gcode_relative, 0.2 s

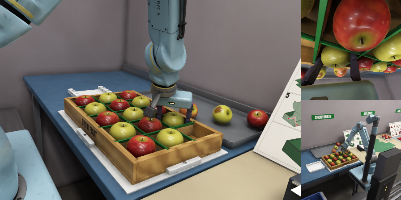R 511 106 55, 22 22 -95, -70 71 0, 69. Base. Camera 106 -357 299, 58 75 -30, 80 -59 8

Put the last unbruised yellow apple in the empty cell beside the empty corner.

G91 G1 X0.0 Y0.0 Z0.0 A0.0 B0.0 C0.0 S72.0
